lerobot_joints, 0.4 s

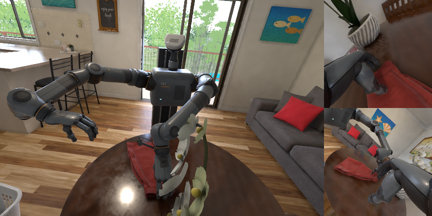R joints 88 83 -115 50 -3 98 67, 549 -430 946, 3 35 -94, 7 93 35, 72, tips 16 3 123, 28 91 124, 6 91 124, -17 91 121. L joints 105 8 -112 46 -87 54 -107, 656 -132 772, -2 0 -100, -99 -12 2, 66, tips 16 -6 124, 27 -88 125, 6 -88 125, -16 -88 121. Torso joints 493. Camera 1040 -213 1327, -88 15 -45, 12 99 9
{"right_j1.pos": 87.8, "right_j2.pos": 83.4, "right_j3.pos": -114.8, "right_j4.pos": 50.0, "right_j5.pos": -2.6, "right_j6.pos": 98.2, "right_j7.pos": 66.8, "right_grip.pos": 75, "right_thumb_x.pos": 16.4, "right_thumb_y.pos": 2.6, "right_thumb_z.pos": 123.4, "right_index_x.pos": 27.6, "right_index_y.pos": 90.5, "right_index_z.pos": 124.3, "right_middle_x.pos": 5.6, "right_middle_y.pos": 91.0, "right_middle_z.pos": 124.3, "right_ring_x.pos": -16.6, "right_ring_y.pos": 91.2, "right_ring_z.pos": 121.1, "left_j1.pos": 105.2, "left_j2.pos": 7.8, "left_j3.pos": -112.2, "left_j4.pos": 46.0, "left_j5.pos": -86.8, "left_j6.pos": 54.0, "left_j7.pos": -107.3, "left_grip.pos": 69, "left_thumb_x.pos": 16.4, "left_thumb_y.pos": -5.6, "left_thumb_z.pos": 123.8, "left_index_x.pos": 27.3, "left_index_y.pos": -88.1, "left_index_z.pos": 124.9, "left_middle_x.pos": 5.6, "left_middle_y.pos": -88.1, "left_middle_z.pos": 124.6, "left_ring_x.pos": -16.3, "left_ring_y.pos": -88.4, "left_ring_z.pos": 121.1, "t1.pos": 492.8}

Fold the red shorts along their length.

{"right_j1.pos": 87.8, "right_j2.pos": 83.4, "right_j3.pos": -114.8, "right_j4.pos": 50.0, "right_j5.pos": -2.6, "right_j6.pos": 98.2, "right_j7.pos": 66.8, "right_grip.pos": 75, "right_thumb_x.pos": 16.5, "right_thumb_y.pos": 2.3, "right_thumb_z.pos": 123.4, "right_index_x.pos": 27.3, "right_index_y.pos": 89.9, "right_index_z.pos": 124.2, "right_middle_x.pos": 5.6, "right_middle_y.pos": 90.5, "right_middle_z.pos": 124.3, "right_ring_x.pos": -16.4, "right_ring_y.pos": 90.8, "right_ring_z.pos": 121.1, "left_j1.pos": 103.8, "left_j2.pos": 6.7, "left_j3.pos": -112.8, "left_j4.pos": 44.8, "left_j5.pos": -87.5, "left_j6.pos": 53.2, "left_j7.pos": -106.9, "left_grip.pos": 72, "left_thumb_x.pos": 16.5, "left_thumb_y.pos": -3.9, "left_thumb_z.pos": 123.7, "left_index_x.pos": 27.8, "left_index_y.pos": -89.2, "left_index_z.pos": 124.8, "left_middle_x.pos": 5.6, "left_middle_y.pos": -89.5, "left_middle_z.pos": 124.5, "left_ring_x.pos": -16.8, "left_ring_y.pos": -89.5, "left_ring_z.pos": 121.0, "t1.pos": 492.8}
